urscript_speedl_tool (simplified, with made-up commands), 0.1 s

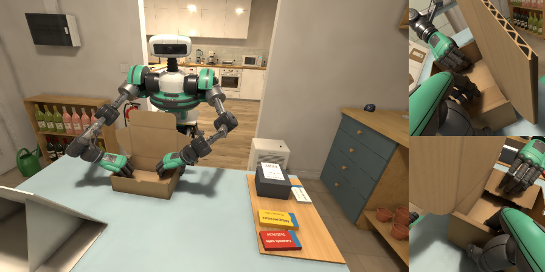R -329 513 691, 10 91 39, 100 -8 -6, 2, tips 20 41 122, 16 59 125, 4 58 123, -12 56 121, -27 55 109. L -115 482 654, -8 96 26, 98 12 -14, 56, tips 15 -12 124, 21 -81 126, 4 -86 125, -12 -85 121, -27 -83 109. Base. Camera 1341, 2 43 90, 100 -4 0

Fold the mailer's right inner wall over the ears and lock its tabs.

right: speedl(in_tool([0.000, 0.000, 0.000, 0.00, 0.00, 0.00]), a=5)
right: rq_move(255)
right: set_thumb([0.000, 0.000, 0.000])
right: set_index([0.000, 0.000, 0.000])
right: set_middle([0.000, 0.000, 0.000])
right: set_ring([0.000, 0.000, 0.000])
right: set_little([0.000, 0.000, 0.000])
left: speedl(in_tool([-0.011, -0.001, 0.046, -0.22, 0.08, 0.03]), a=5)
left: rq_move(122)
left: set_thumb([0.001, -0.013, 0.000])
left: set_index([0.000, 0.026, 0.000])
left: set_middle([0.001, 0.003, 0.011])
left: set_ring([0.000, 0.000, 0.000])
left: set_little([0.002, 0.032, 0.001])
set_base([0.000, 0.000, 0.00])
